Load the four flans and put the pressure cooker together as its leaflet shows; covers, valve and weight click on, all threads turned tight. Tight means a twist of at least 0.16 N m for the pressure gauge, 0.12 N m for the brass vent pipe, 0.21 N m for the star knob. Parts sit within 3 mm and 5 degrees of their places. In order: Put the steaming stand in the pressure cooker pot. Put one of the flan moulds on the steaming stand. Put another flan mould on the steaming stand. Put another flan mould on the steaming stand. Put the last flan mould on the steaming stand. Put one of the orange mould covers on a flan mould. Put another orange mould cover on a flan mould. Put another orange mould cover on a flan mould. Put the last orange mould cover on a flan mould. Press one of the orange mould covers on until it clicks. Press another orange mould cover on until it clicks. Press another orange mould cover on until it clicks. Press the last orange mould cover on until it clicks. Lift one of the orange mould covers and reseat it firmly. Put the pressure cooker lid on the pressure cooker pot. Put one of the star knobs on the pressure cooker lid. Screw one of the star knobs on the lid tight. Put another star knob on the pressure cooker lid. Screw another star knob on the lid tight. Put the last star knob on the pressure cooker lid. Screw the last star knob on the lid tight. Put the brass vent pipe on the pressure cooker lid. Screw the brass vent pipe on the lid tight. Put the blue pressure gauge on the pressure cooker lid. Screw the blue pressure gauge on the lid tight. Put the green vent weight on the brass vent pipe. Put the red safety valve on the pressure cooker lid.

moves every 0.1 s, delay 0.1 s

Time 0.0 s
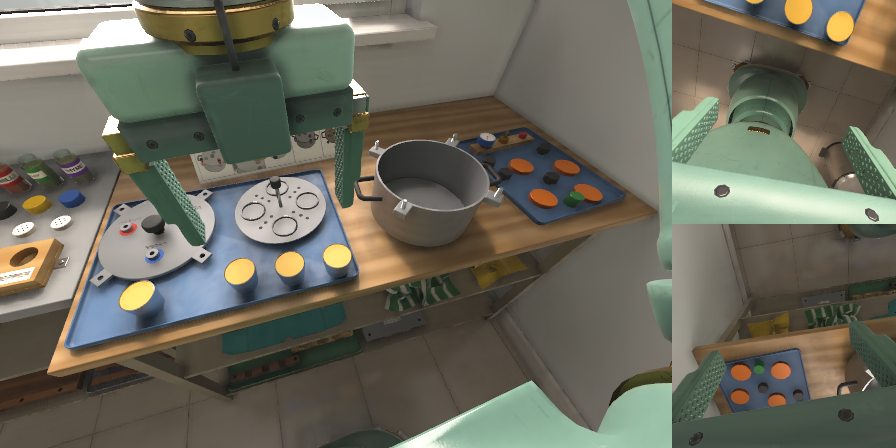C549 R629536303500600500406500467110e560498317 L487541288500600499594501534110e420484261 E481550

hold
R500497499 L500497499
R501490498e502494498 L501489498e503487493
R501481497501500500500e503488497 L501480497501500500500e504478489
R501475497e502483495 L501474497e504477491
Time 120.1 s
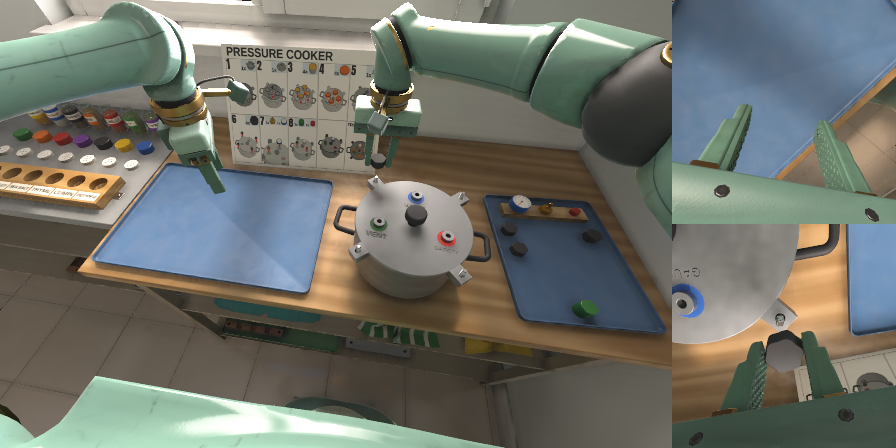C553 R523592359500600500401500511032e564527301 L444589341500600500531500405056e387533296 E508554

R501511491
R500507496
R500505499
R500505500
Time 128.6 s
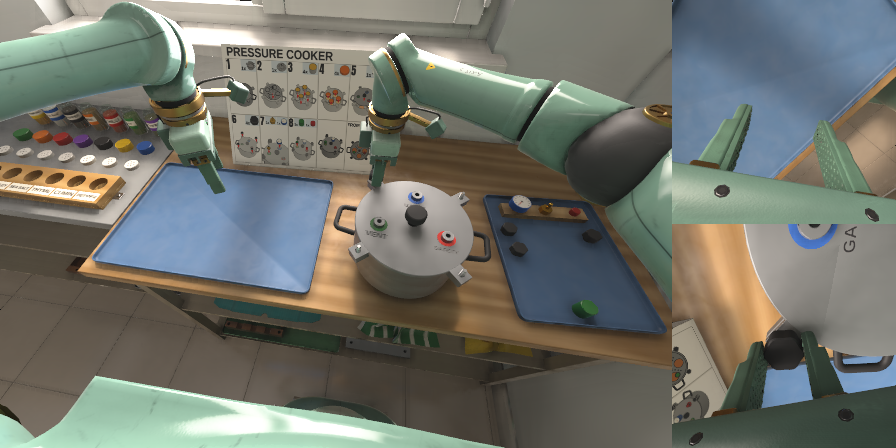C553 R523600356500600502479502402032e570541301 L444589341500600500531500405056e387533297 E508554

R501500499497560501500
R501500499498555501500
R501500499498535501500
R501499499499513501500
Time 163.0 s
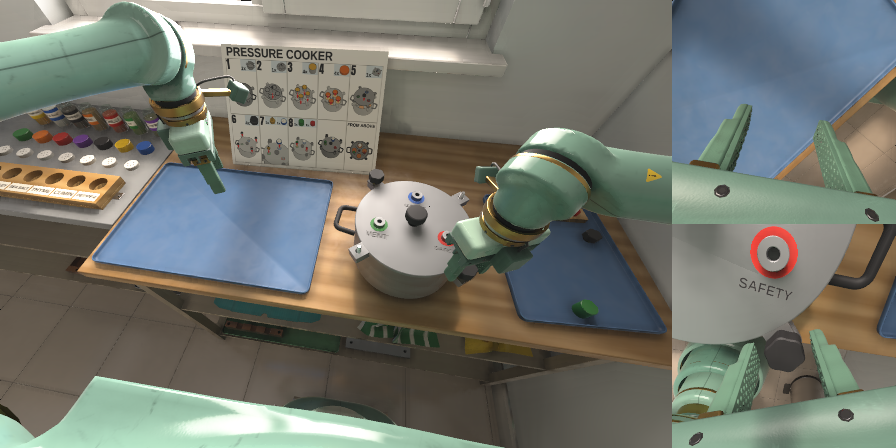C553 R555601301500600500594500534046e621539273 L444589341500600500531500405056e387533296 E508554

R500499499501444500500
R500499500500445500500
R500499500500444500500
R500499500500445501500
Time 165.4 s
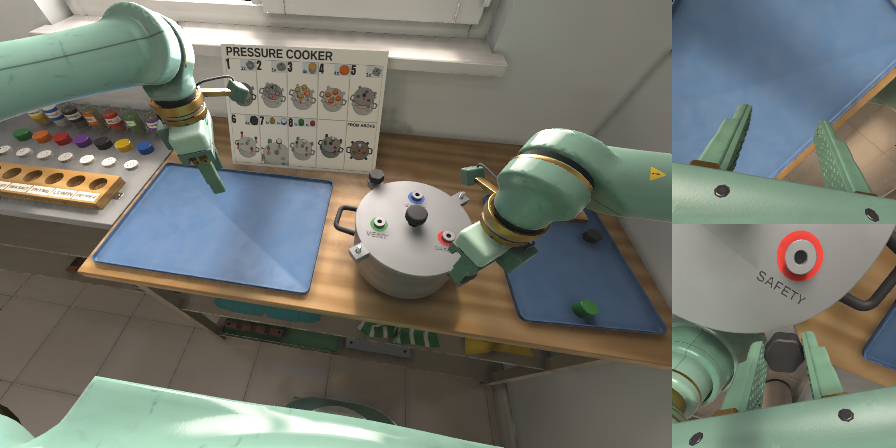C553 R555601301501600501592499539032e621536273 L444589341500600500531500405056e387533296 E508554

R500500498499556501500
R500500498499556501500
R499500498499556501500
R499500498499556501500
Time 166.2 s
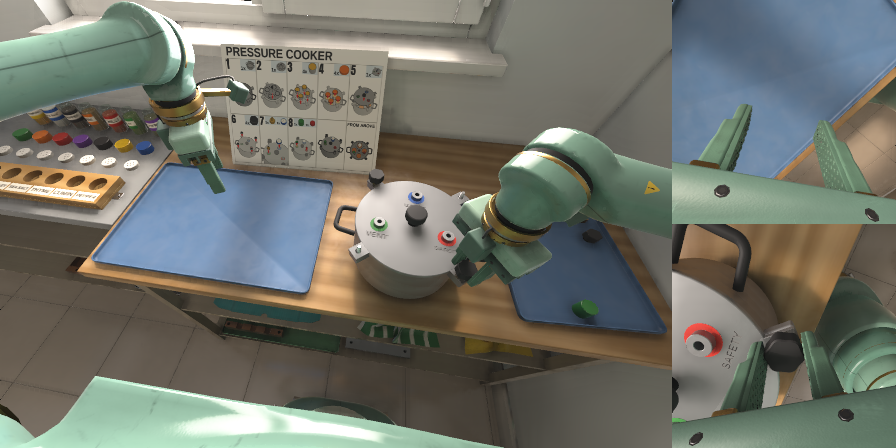C553 R555601301500600500529500404032e621548271 L444589341500600500531500405056e387533296 E508554

R499500499499556500500
R499500500499552500500
R499500500499533500500
hold
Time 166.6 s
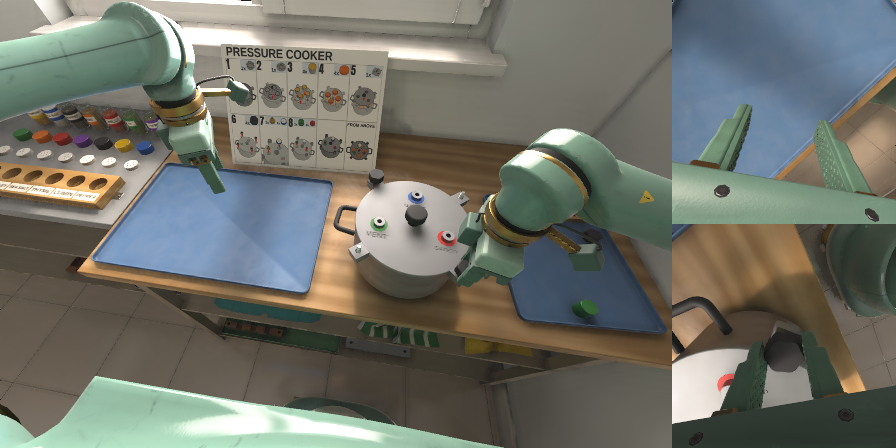C553 R555601301501600500454501411032e620554270 L444589341500600500531500405056e387533297 E508554

hold
hold
R499500500500501501514
Re501497500
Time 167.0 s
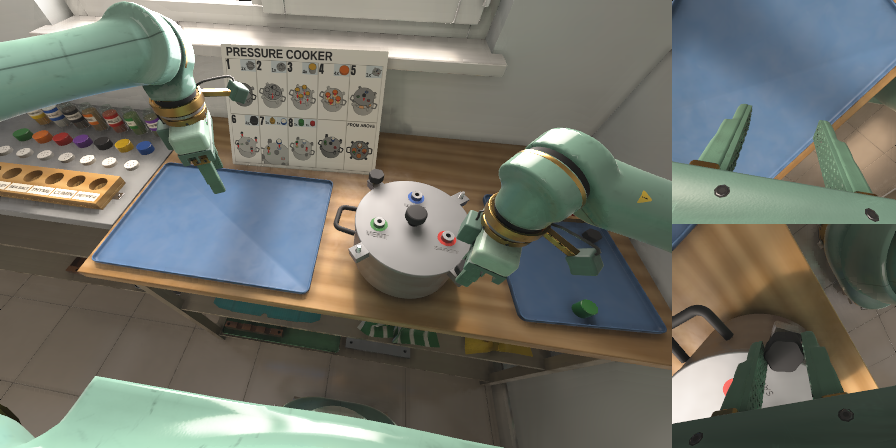C553 R555601301501600500450500413032e619555270 L444589341500600500531500405056e387533297 E508554

hold
hold
R500492500
R500480500
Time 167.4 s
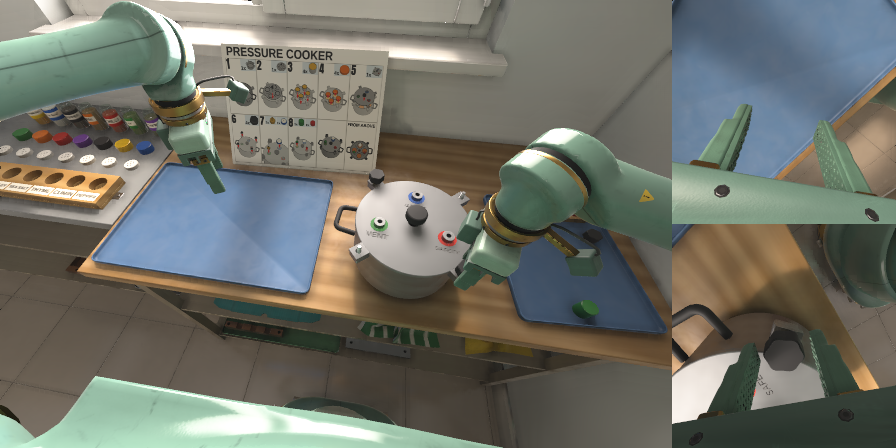C553 R555600301500600500450500413046e620554270 L444589341500600500531500405056e387533296 E508554

R505470499500492500500
R516467499500479500500
R530472499500468500500
R543483499500462500500
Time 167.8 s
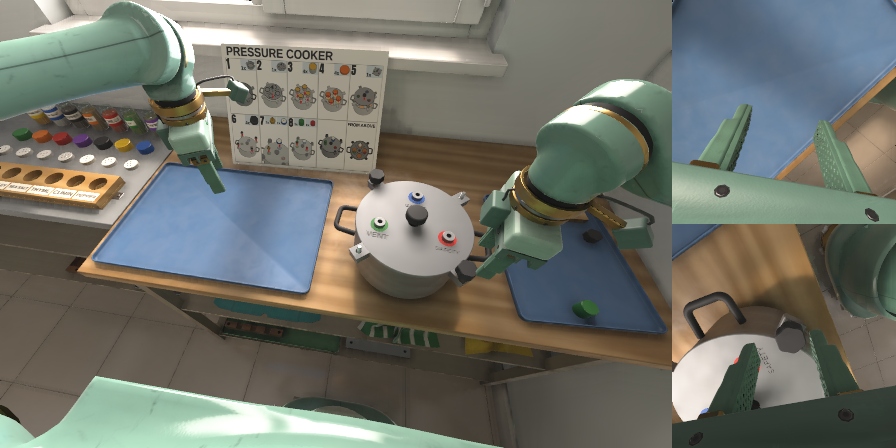C553 R560588301500600500469500405046e622547269 L444589341500600500531500405056e387533296 E508554

R549496499500460500500
R548508498500461499500
R537516499501466499500
R520519500501475500500
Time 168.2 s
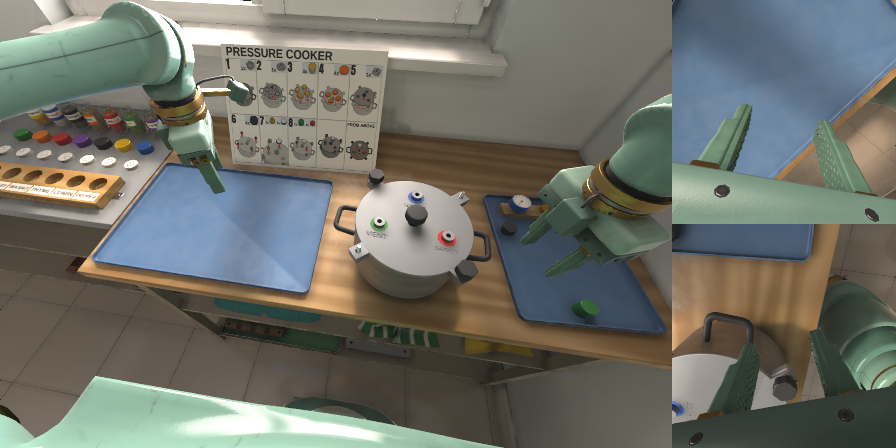C553 R580588300500600500526500403046e632539254 L444589341500600500531500405056e387533296 E508554

R506515500500485500500
R501508499500493499500
hold
hold
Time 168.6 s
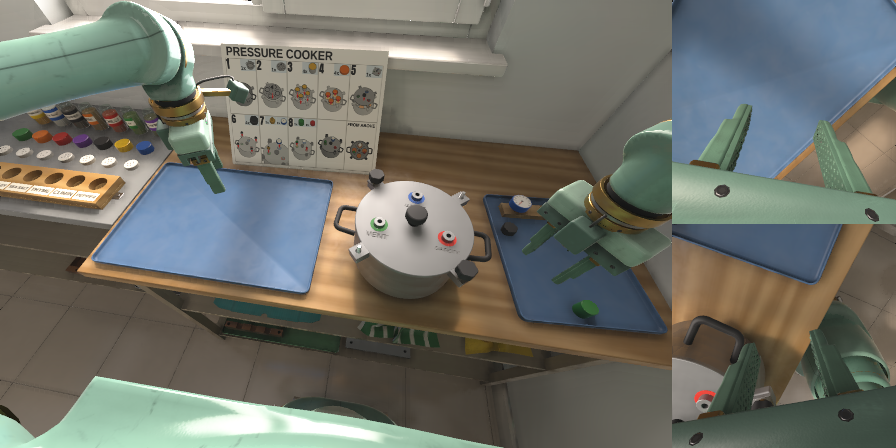C553 R583593300500600500544499410046e634540249 L444589341500600500531500405056e387533296 E508554

hold
B502500506
B506500520
B512499536
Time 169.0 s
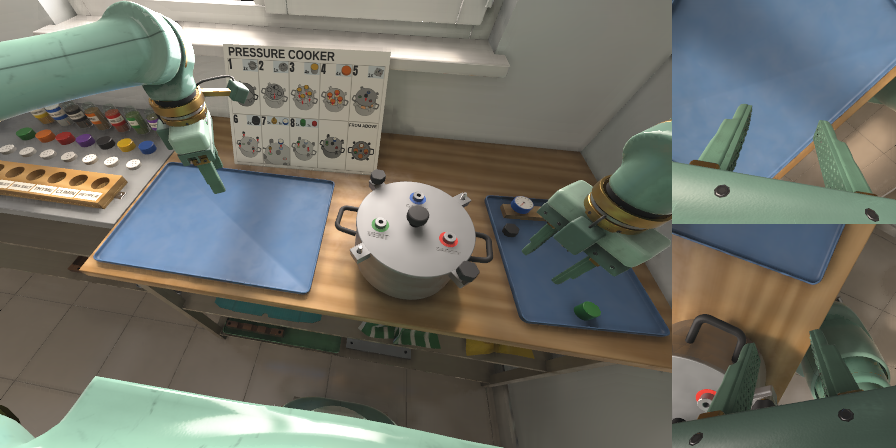C553 R583593300500600500544500410046e634540248 L444589341500600500531500405056e387533297 E508554

B516499548
B518499553
B516500547
B511500533
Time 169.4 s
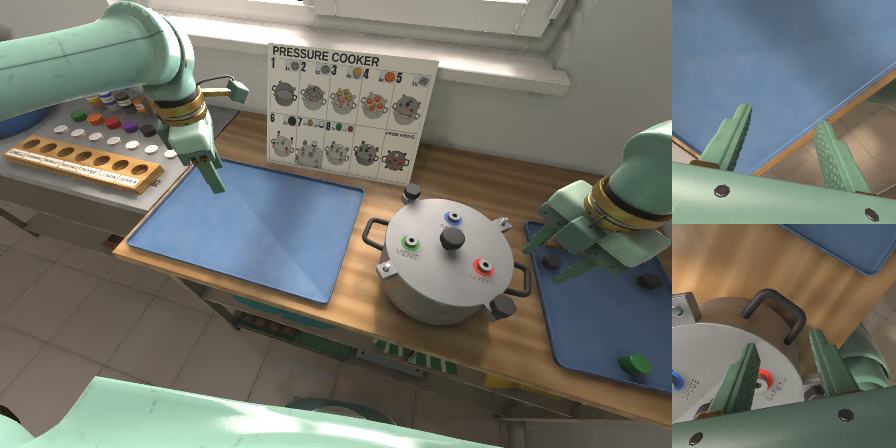C553 R583593300500600500544500410046e634540246 L444589341500600500531500405056e388533297 E508554

hold
R501499498
hold
hold
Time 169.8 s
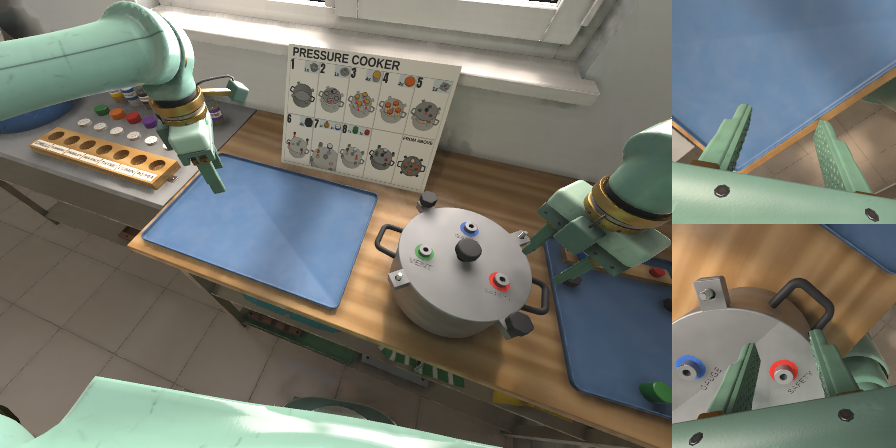C553 R583593300500600500544500410046e633540250 L444589341500600500531500405056e386533297 E508554

hold
hold
hold
R515502499500491500500
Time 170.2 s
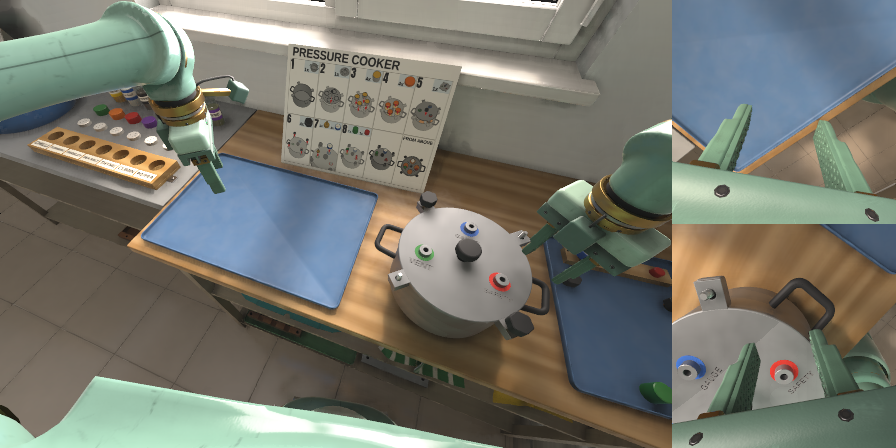C553 R583593300500600500544500410046e634540249 L444589341500600500531500405056e387533296 E508554

R531506498500480500500
R546508496501471500500
R556510496501466500500
R559510496501464500500
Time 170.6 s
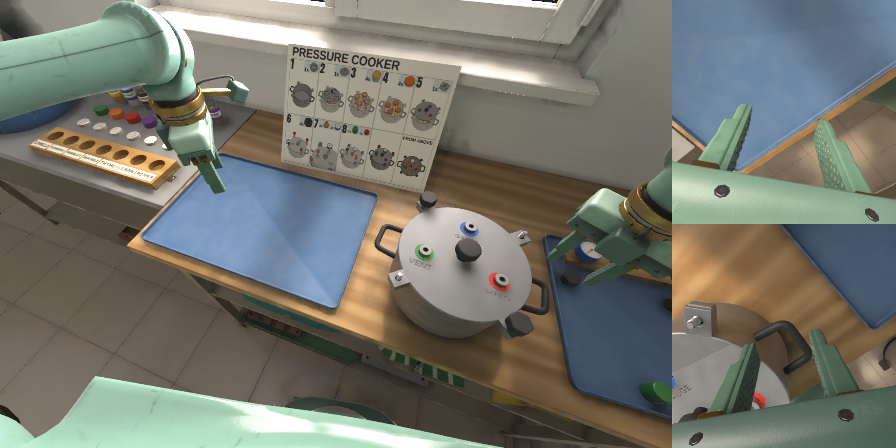C553 R598596299500600500571500429046e636539241 L444589341500600500531500405056e387533296 E508554

R560511497501462499500
R560511497501462499500
R560511496501462499500
R561511496501462499500
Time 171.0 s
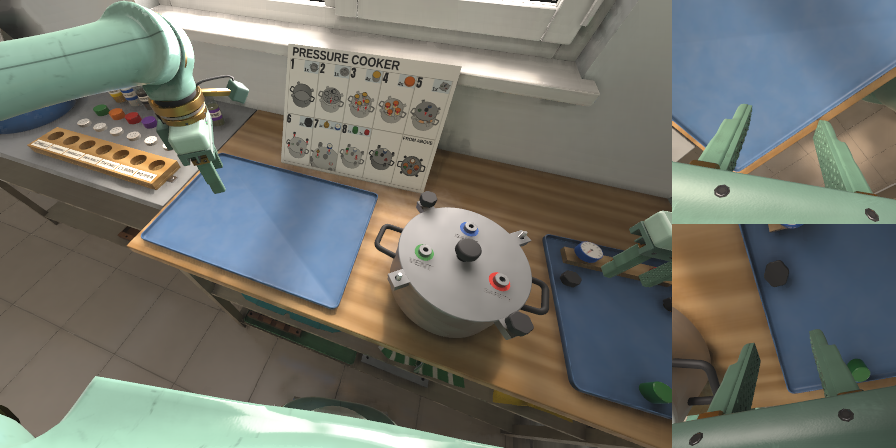C553 R624601298500600500597500478046e638538228 L444589341500600500531500405056e387533296 E508554

R561512496501462499500
R560513496500462499500
R559515497501462499500
R556518498501463499500
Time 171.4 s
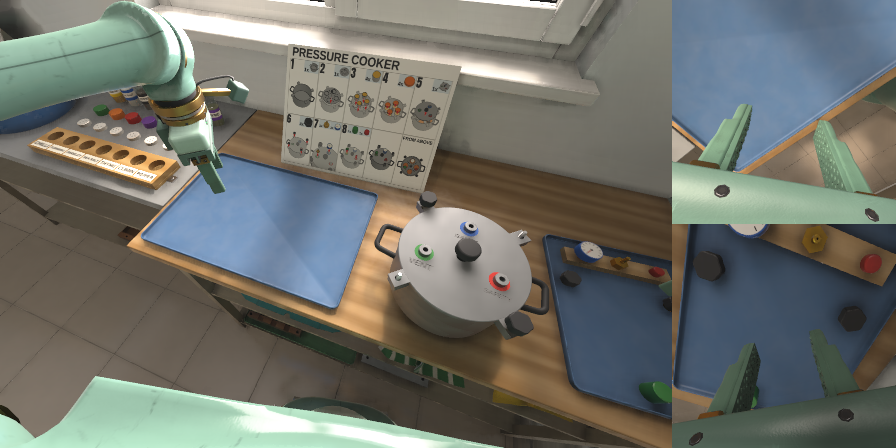C553 R650607296499600500594501534046e638538226 L444589341500600500531500405056e387533296 E508554

R552522497501464499500
R535523498501472499500
R519522499500480499500
R507514500500490499500
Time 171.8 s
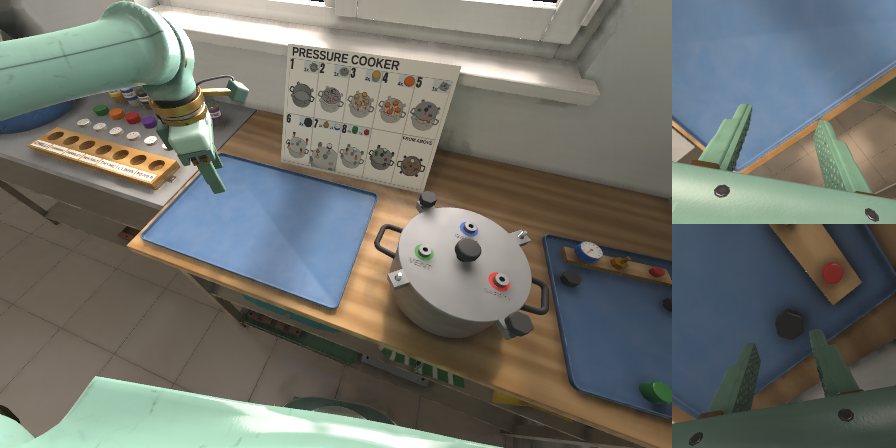C553 R669616295499600500568501573046e637541232 L444589341500600500531500405056e386533296 E508554

R501505501500497499500
hold
R499499500
R499501500
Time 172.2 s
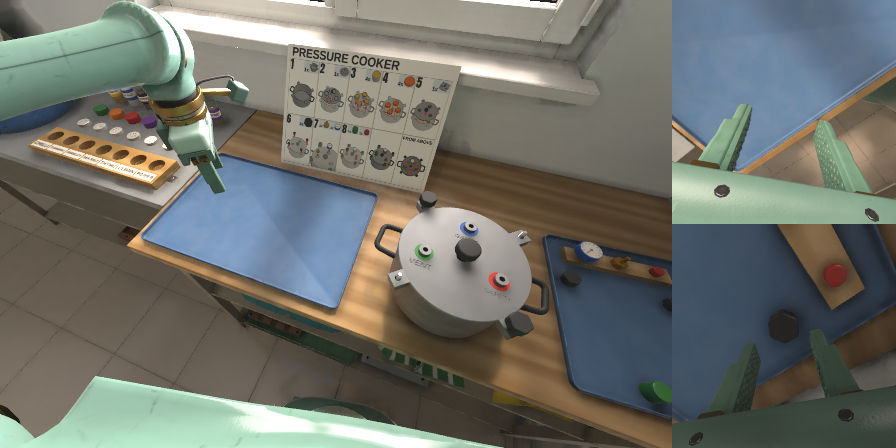C553 R670618295500600500564500577046e637543234 L444589341500600500531500405056e387533296 E508554

R498512502
R497523503e498505510
R498525502
R499520501
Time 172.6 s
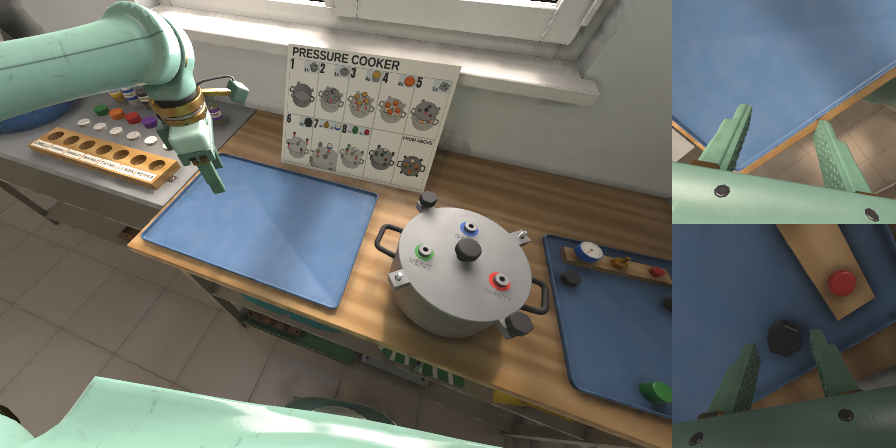C553 R669625296500600499564501577046e637544236 L444589341500600500531500405056e387533296 E508554

R499512499
hold
R500500499
hold
R500499500501500500460
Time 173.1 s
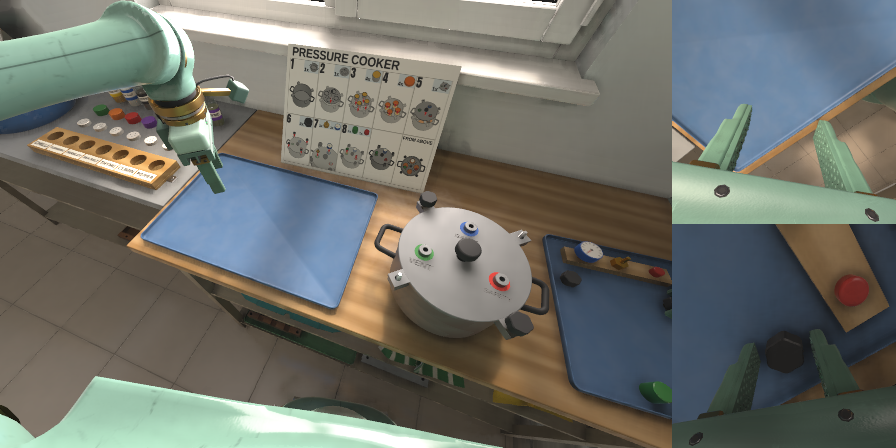C553 R669629296500600500564500577046e636546238 L444589341500600500531500405056e387533296 E508554

R500499500501500500460
R500499500500500500466
hold
R500497500
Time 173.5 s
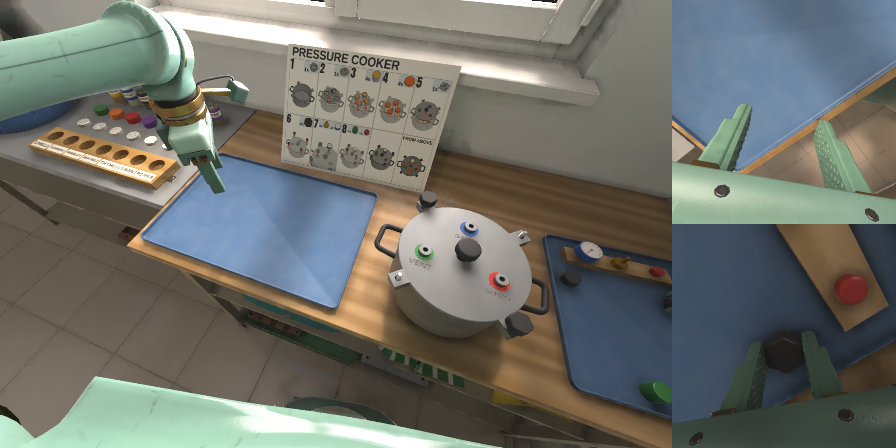C553 R669629296500600500564500577032e636546238 L444589341500600500531500405056e387533296 E508554

R500485499
R497471499500497500500
R483464500500487500500
R467465501500476500500
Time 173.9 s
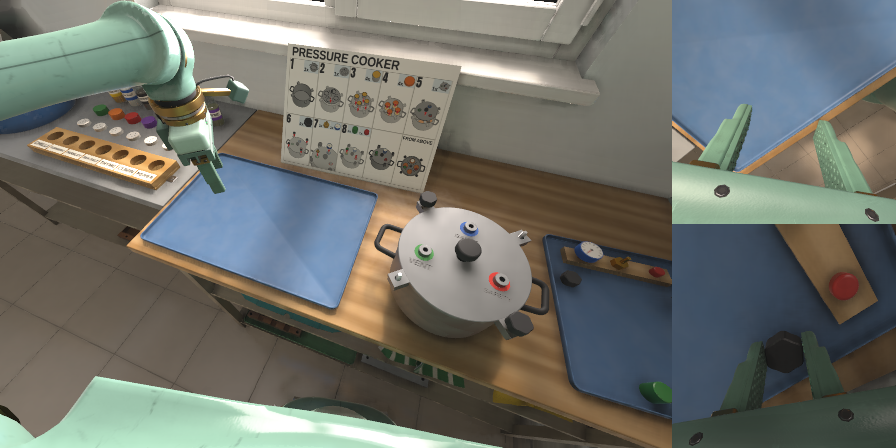C553 R668623296500600500563500578032e637543235 L444589341500600500531500405056e387533296 E508554

R452470501500469500500
R444475501499466500500
R439479502499465501500
R438482502499466501500
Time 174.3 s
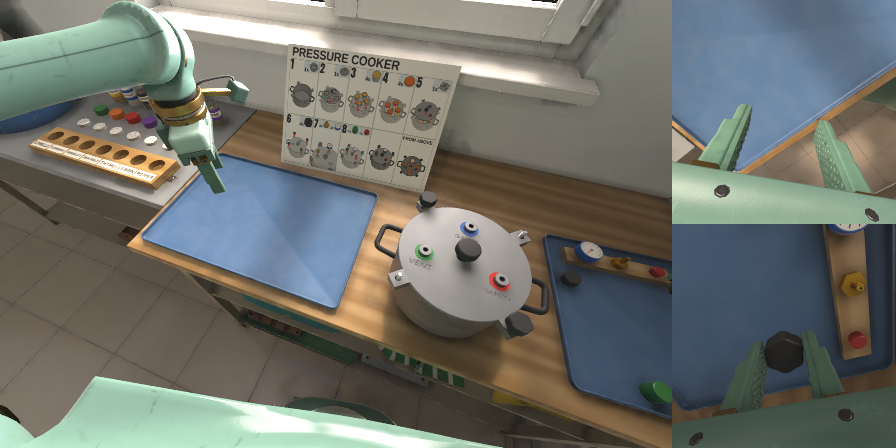C553 R650610297501600501525499597032e638538227 L444589341500600500531500405056e387533297 E508554

R438484502500465501500
R438484501500465501500
R437485501499465501500
R437485502499465500500
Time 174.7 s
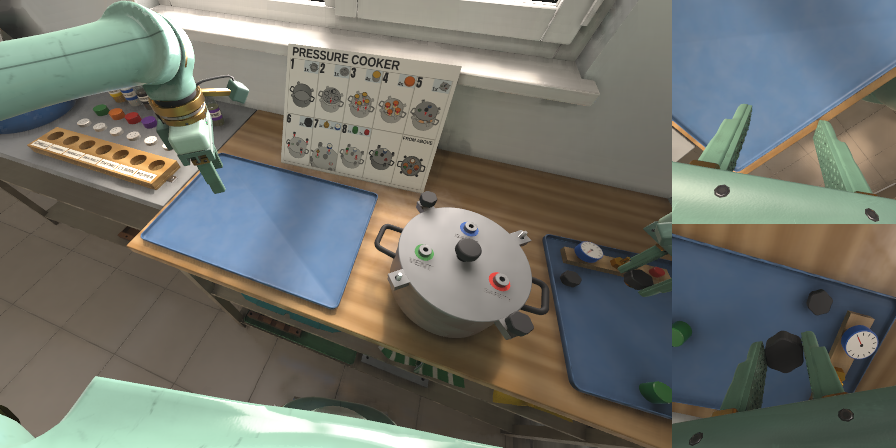C553 R624603298500600501474499597032e638538227 L444589341500600500531500405056e387533297 E508554

R438485502500465501500e497497527
R438484502500465501500
R437484502500465501500
R437485501499465501500
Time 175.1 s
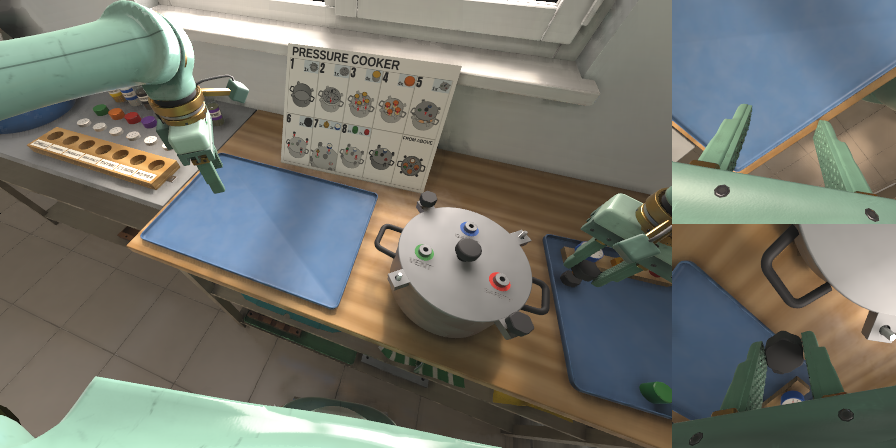C553 R597596299500600501429500571032e637537238 L444589341500600500531500405056e387533296 E508554

R437485501499465501500
R437485501500465500500
R438485502500466501500
R437485501500465501500
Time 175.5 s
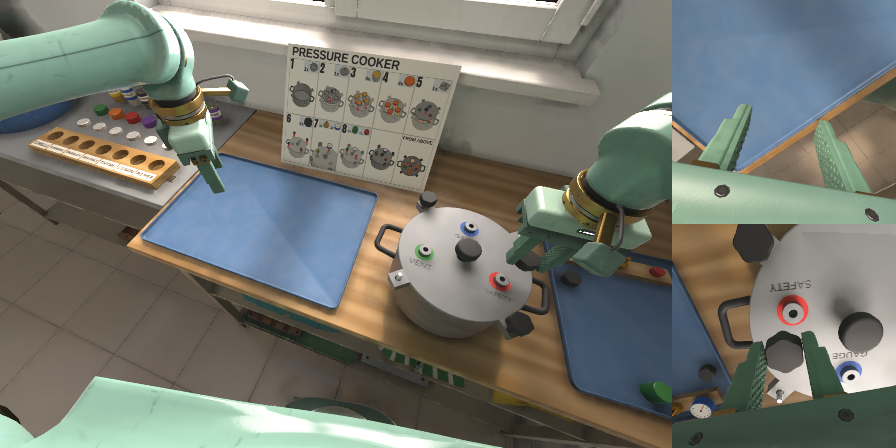C553 R570589300501600500403501526032e630535259 L444589341500600500531500405056e387533296 E508554

R436487502500465501500
R437491502500465501500
R438500502500466501500
R443509501500468501500
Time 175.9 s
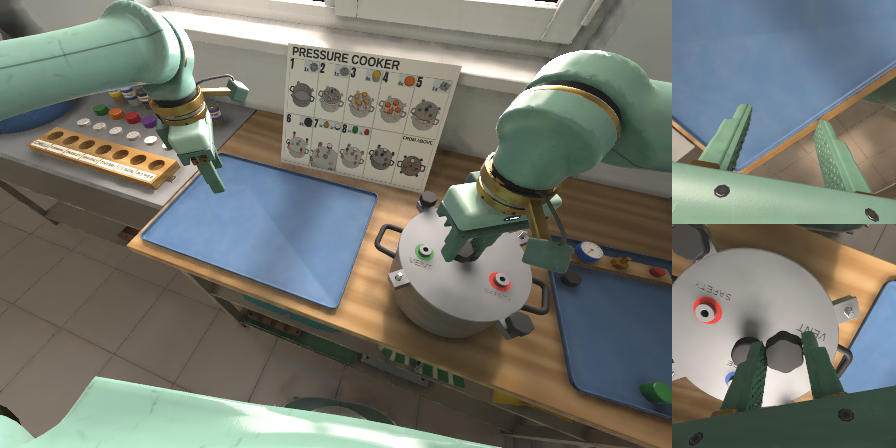C553 R543584301501600500403501474032e612530281 L444589341500600500531500405056e387533296 E508554

R461517500500475501500
R481521500500483501500
R493515500
R498506499500498501500
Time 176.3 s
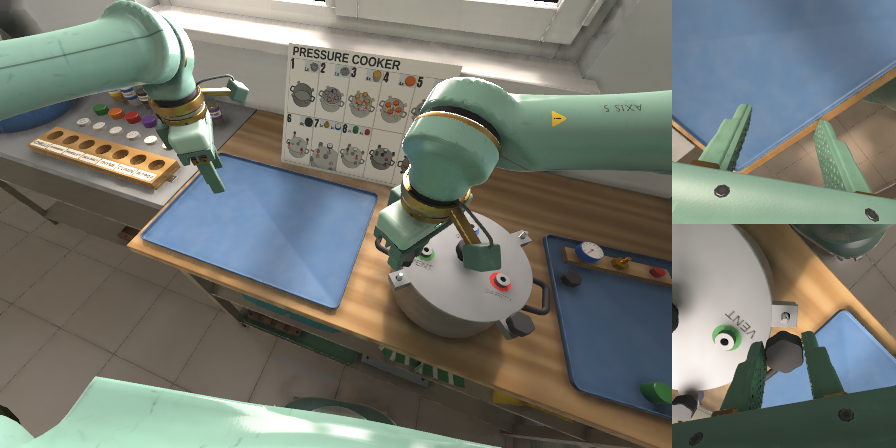C553 R527590301501600500420501441032e598531292 L444589341500600500531500405056e387533296 E508554

hold
hold
R503506496
R506512492
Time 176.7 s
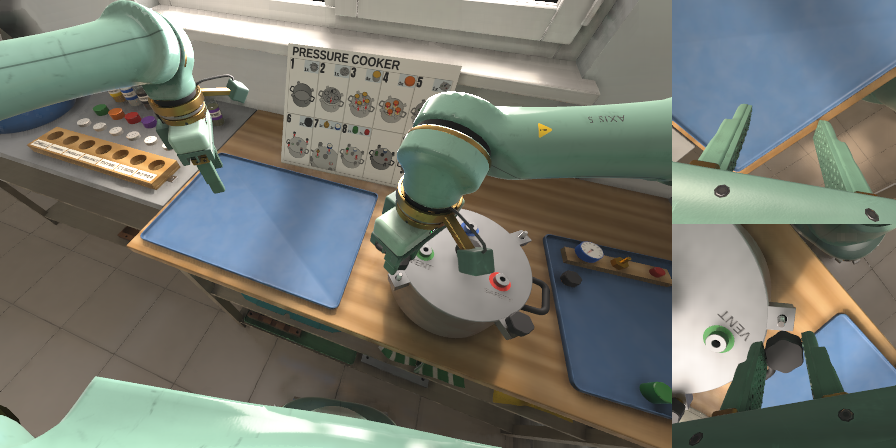C553 R526592301500600500421500439032e597533292 L444589341500600500531500405056e387533296 E508554

R505511493
R501507497
R500505500
R500505500
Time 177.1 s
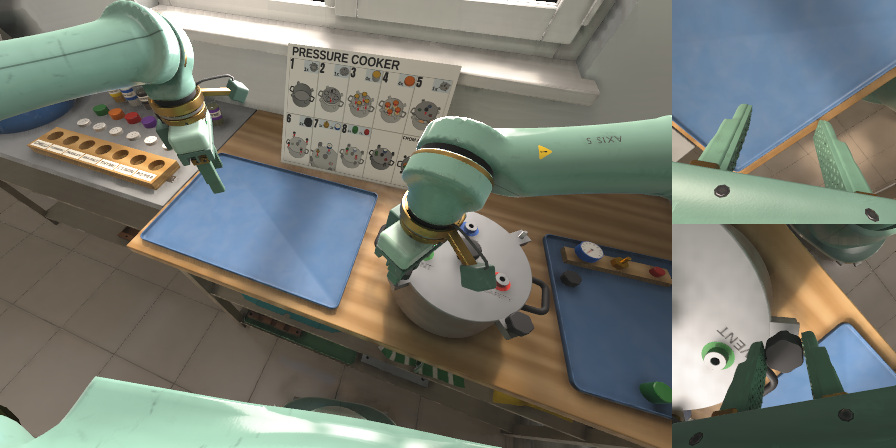C553 R528597299500600500421500439032e599535291 L444589341500600500531500405056e387533296 E508554

hold
hold
hold
hold
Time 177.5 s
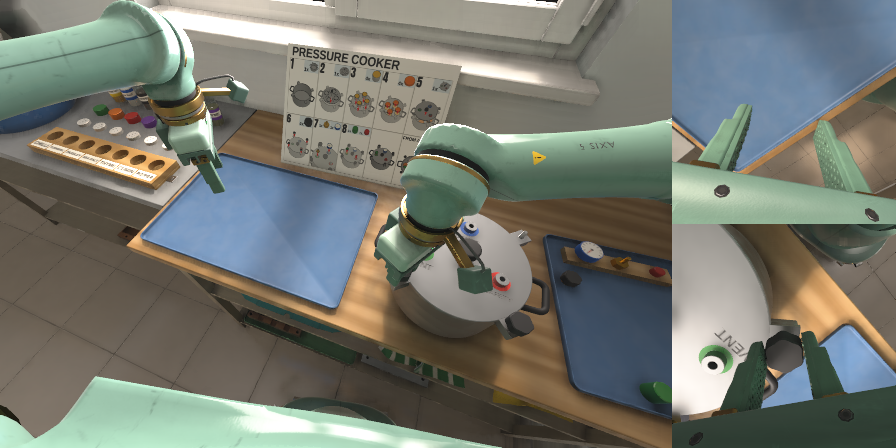C553 R528598299500600500421500439032e599536291 L444589341500600500531500405056e387533296 E508554

R500503500
R500506500501504500500
R499505500500523500500e501513499
R499501500500545500500e501518498
R499501500500556500500
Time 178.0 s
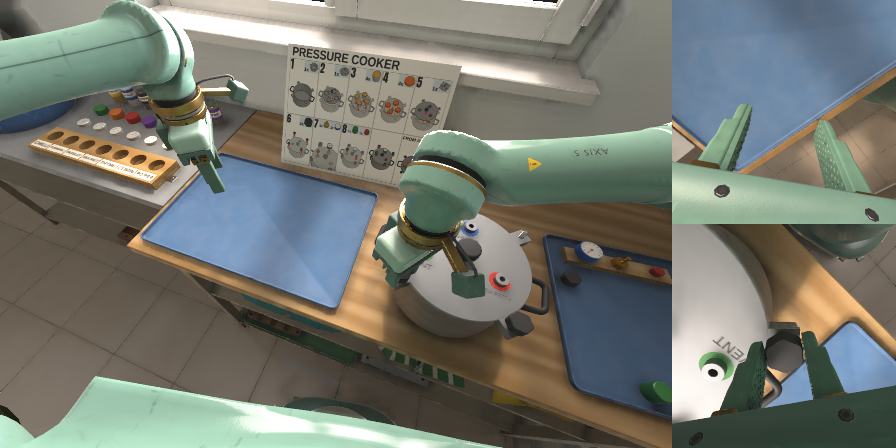C553 R528600299500600500413500451032e599538291 L444589341500600500531500405056e387533297 E508554

R500501500499557500500
R500501501499557500500
R500501501499557500500e499521497
R500501501499557500500
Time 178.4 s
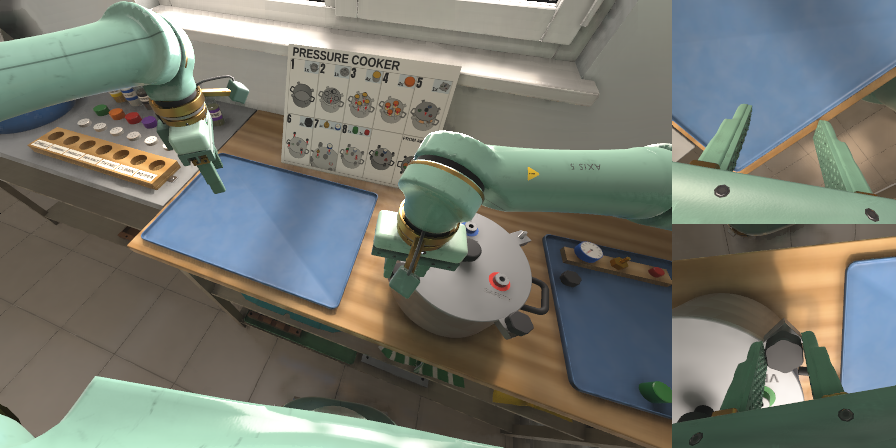C553 R527600299500600500405500532032e599546290 L444589341500600500531500405056e387533297 E508554

R500501501499558500500
R501501501499558500500e497521496
R501501501499557500500
R501501501498557500500e498507499
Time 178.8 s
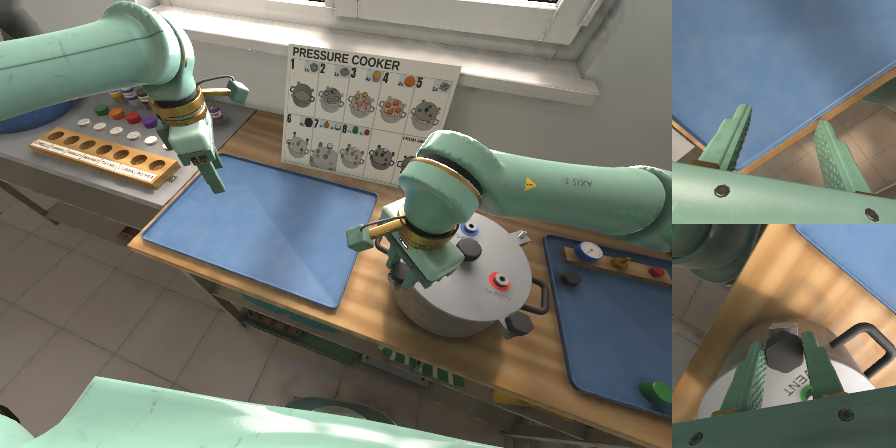C553 R527600299500600501463499593032e598554289 L444589341500600500531500405056e387533297 E508554

R501501501498557500500e499500500
R501500501498558500500e500500500
R501500500498558500500e500500500
R501500500498558500500e500500500
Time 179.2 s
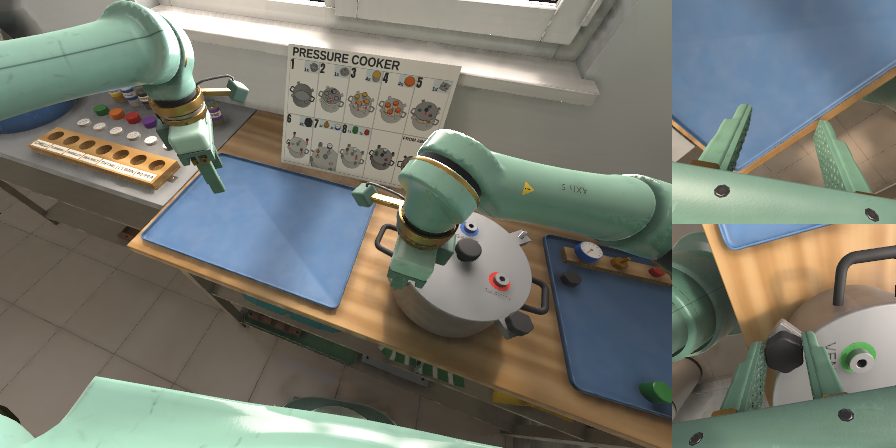C553 R527600299500600501545499589032e598556289 L444589341500600500531500405056e387533297 E508554

R501500500498558500500e500501499
R501500500498558500500e501502499
R501500500499557500500e501502499
R501500500499557500500e501501499
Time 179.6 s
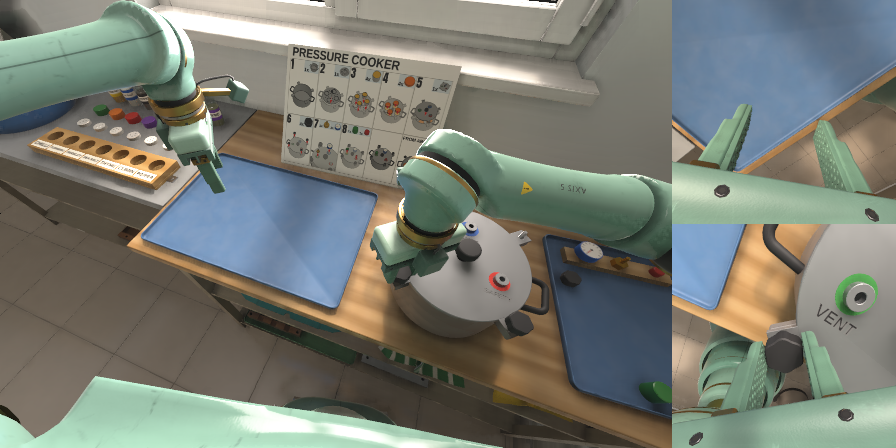C553 R527600300500600500597500523032e598557289 L444589341500600500531500405056e387533297 E508554

R501500500499558500500e501500499
R501500499499557500500e501500499
R501500499499557500500e501500500
R501500499499557500500e501499500
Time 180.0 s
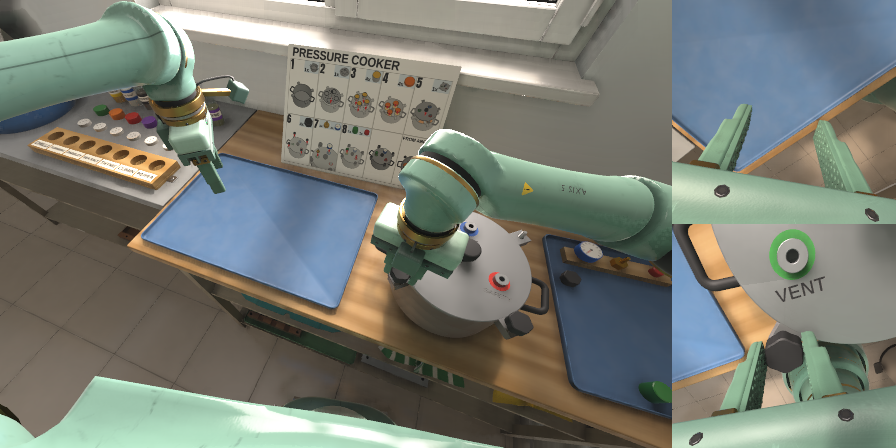C553 R528600299500600501581500442032e598557288 L444589341500600500531500405056e387533297 E508554

R500499499499557500500e500499500
R500499500498558500500e499504499
R500499500498557500500
R500499500498558500500
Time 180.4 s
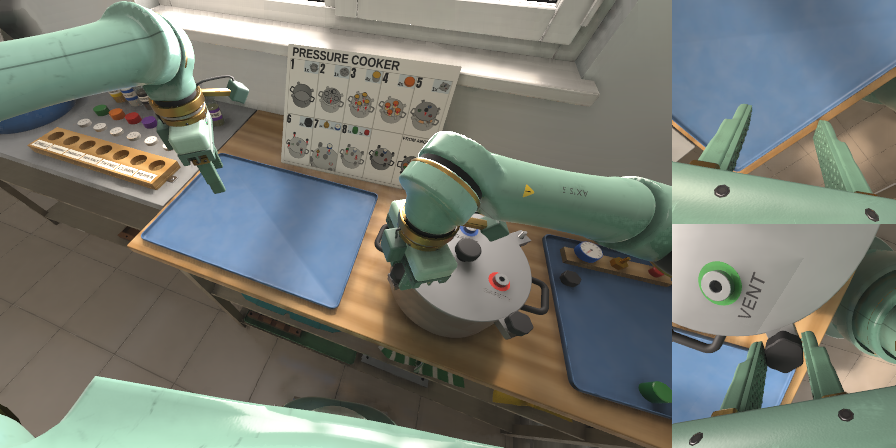C553 R528600299500600501510501400032e598557288 L444589341500600500531500405056e387533297 E508554

R500499500498553501500
R500499500499534501500
R500499500499512501500
hold
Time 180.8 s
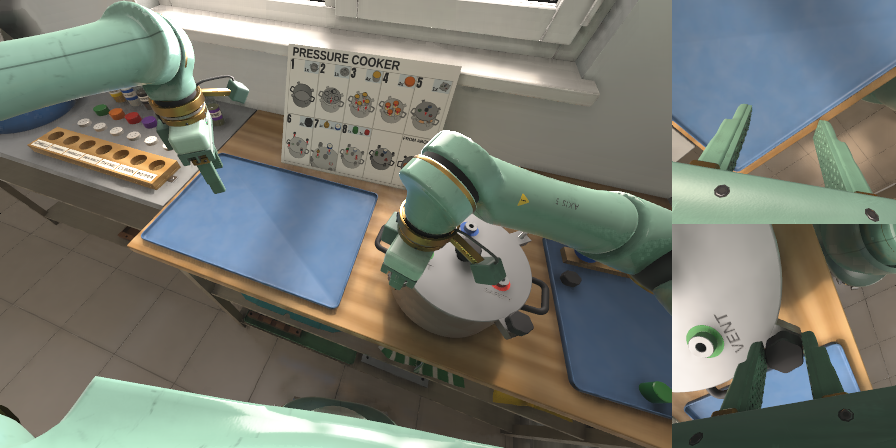C553 R528600299501600501442501418032e596563287 L444589341500600500531500405056e387533297 E508554

hold
R500499501499493501513
R500499501499484501500
R500499501500467501500
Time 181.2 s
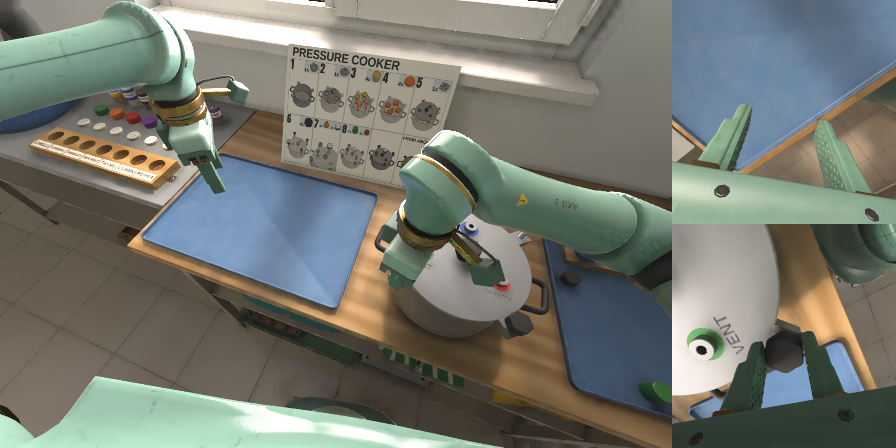C553 R528600299500600500443501418032e596563287 L444589341500600500531500405056e387533297 E508554

R500499501500451501500
R500499501500443501500
R500499499501442500500
R500499499501443500500
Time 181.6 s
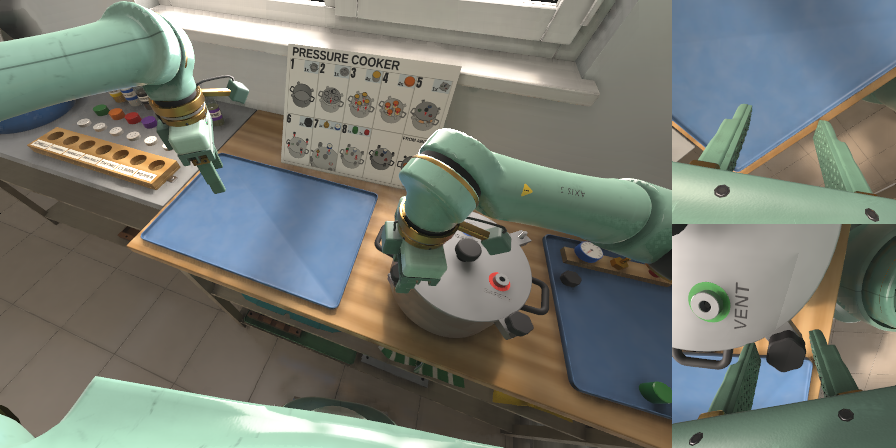C553 R528600299500600500504500400045e598557288 L444589341500600500531500405056e387533296 E508554

R500499499500444501500
R500500500500444501500
R499500500501443501500
R499499499501443500500
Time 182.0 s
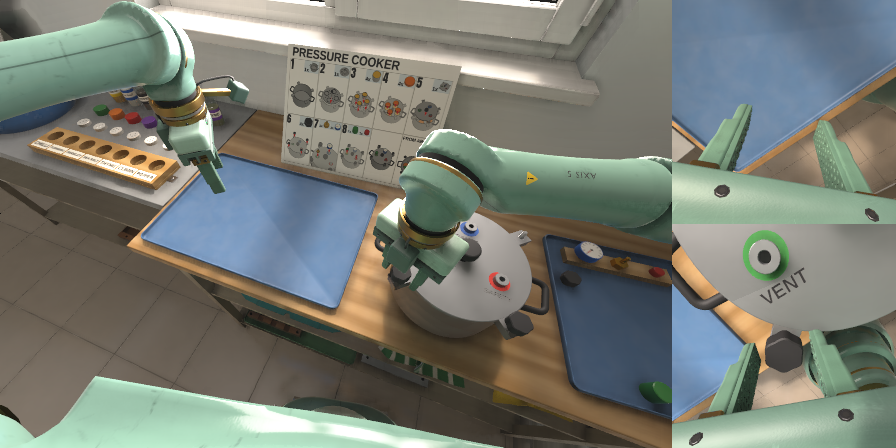C553 R528600299500600500579500438045e599549290 L444589341500600500531500405056e387533296 E508554

R500499499501443500500
R500499499501443501500
R500499499501444501500
R500499500501443500500
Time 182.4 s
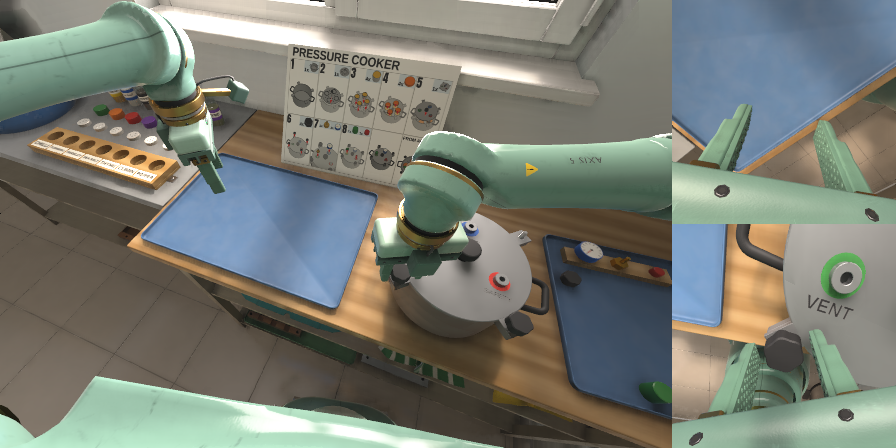C553 R527600299500600500598500519045e599541291 L444589341500600500531500405056e387533296 E508554

R500499500501443500500
R499499499500443501500
R500499499500443501500
R500500499501443500500
